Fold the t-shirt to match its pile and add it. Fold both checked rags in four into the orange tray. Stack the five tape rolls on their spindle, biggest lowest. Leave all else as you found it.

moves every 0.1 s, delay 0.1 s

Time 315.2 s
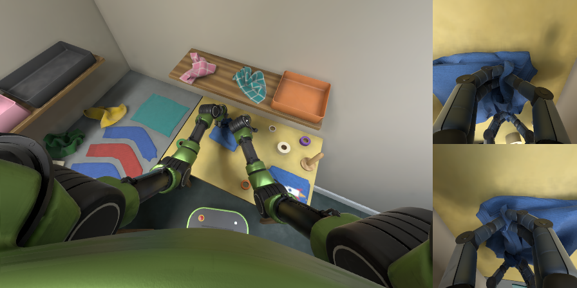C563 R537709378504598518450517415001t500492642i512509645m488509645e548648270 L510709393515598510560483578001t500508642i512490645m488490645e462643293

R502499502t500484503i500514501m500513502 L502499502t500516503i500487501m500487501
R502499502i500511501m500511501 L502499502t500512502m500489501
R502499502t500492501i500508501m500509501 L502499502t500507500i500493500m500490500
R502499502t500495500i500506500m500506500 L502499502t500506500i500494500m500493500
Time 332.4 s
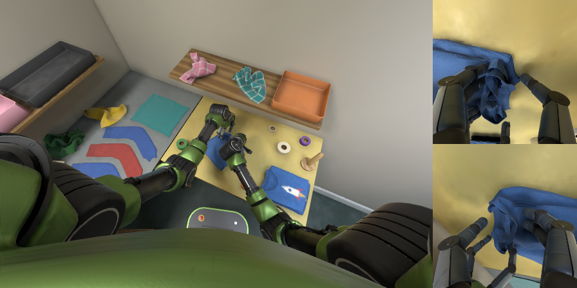C563 R529707353507595529440528425059t500461645i512538646m488537646e552654245 L514712375497599486570512570052t500535645i512466647m488466647e467642293

R507498506m500500501
R508499508499502501500i500500501
R509499508498502501500t500504500i500497500m500497500
R509499509498502502500t500503500m500497500
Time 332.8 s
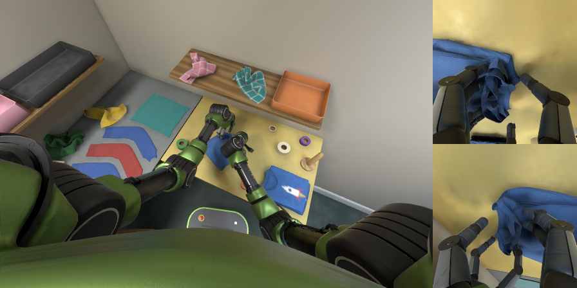C563 R532707355507596528438526426058t500462645i512537647m488537647e552654247 L514712376497599486570512570052t500535645i512466647m488466647e467642293

R510499509497502502500t500506499i500495499m500495499
R510499508496502502500t500502500i500498500m500498500
R509499507t500504500i500497500m500497500 Li500501500
R508499507497501501500t500500501i500500501m500499500
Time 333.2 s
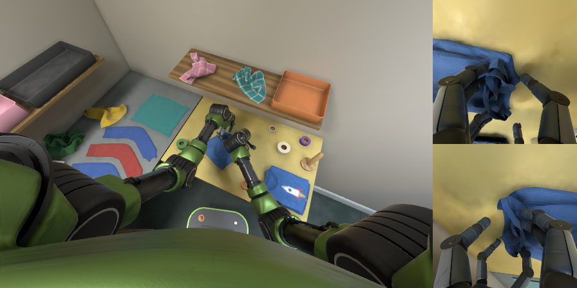C563 R535707358505597524436522426050t500467645i512534646m488533646e551654250 L514712376497599486570512570052t500535645i512466647m488466647e467642293

R506499505498501501500t500499500i500499500
R504499504498501501500
hold
R501499500
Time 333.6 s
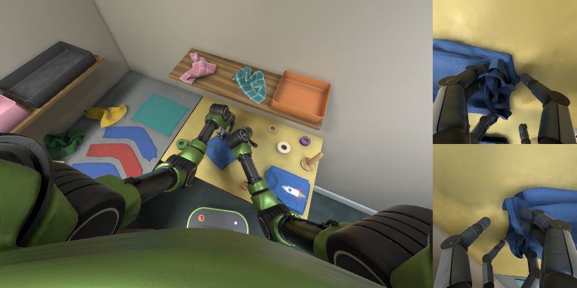C563 R536707359504598522435519426050t500466645i512533646m488533646e551653252 L514712375497599486570512570052t500535645i512467647m488466647e467642293

hold
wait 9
R500500499499500501500t500501500
R500501499498500502500t500500501
R499502499496501503500t500504500i500497500m500497500 L500500500499500501500i500500501
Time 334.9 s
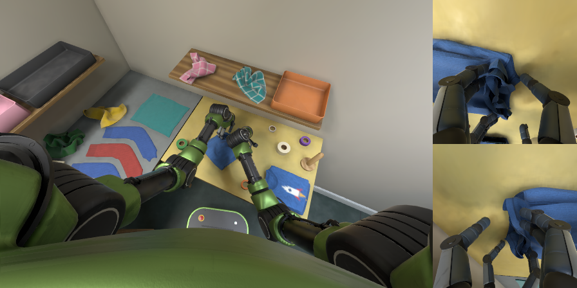C563 R536707359504598521435518426049t500466645i512533646m488533646e551653253 L514712375497599486570512570052t500535645i512467647m488466647e467642293

R499503499495502504500t500503500
R499504499493502505500t500507498i500495499m500495499 L501500500499500501500
R500506499492502506500t500502500i500497500m500497500 L501500500499500501500
R500506498491502506500t500505500i500497500m500497500
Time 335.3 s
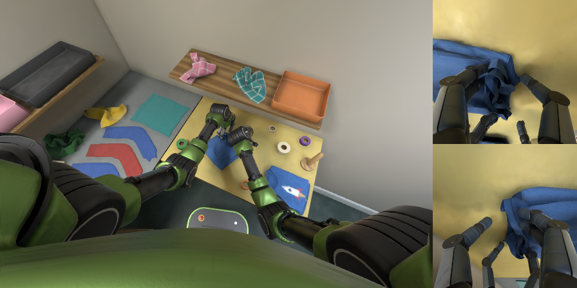C563 R536709359498599513433508427040t500471645i512529646m488529646e550653256 L514713376496599485570514570052t500535645i512466647m488466647e467642294

R499506499491502507500t500500501 L501500499500500501500i500500499
R500506499490502507500t500503500i500498500m500498500 L500500499500500501500i500501499
R500507498490501507500t500499500m500499500 L500500499
R500505499491501506500 L500500500500500501500
